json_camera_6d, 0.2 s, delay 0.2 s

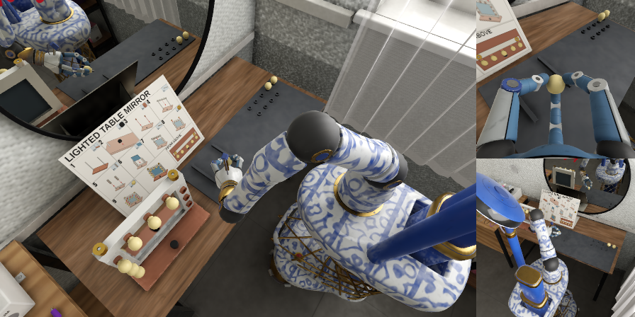R -37 13 933, -8 -50 86, 92 29 26, 25, tips 0 -20 146, 18 10 146, -18 10 146. Base. Camera 905, 0 -51 -86
{"arm": {"position": [-0.037, 0.013, 0.933], "rotation": [0.376, -0.815, -0.440, 0.923, 0.287, 0.257], "gripper": 0.025, "thumb": [0.000, -0.020, 0.146], "index": [0.018, 0.010, 0.146], "middle": [-0.018, 0.010, 0.146]}, "base": [0.000, 0.000, 0.000]}

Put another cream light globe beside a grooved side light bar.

{"arm": {"position": [-0.072, 0.115, 0.870], "rotation": [0.205, -0.882, -0.424, 0.826, -0.076, 0.558], "gripper": 0.010, "thumb": [0.000, -0.011, 0.141], "index": [0.005, 0.003, 0.139], "middle": [-0.005, 0.003, 0.139]}, "base": [0.000, 0.000, 0.000]}
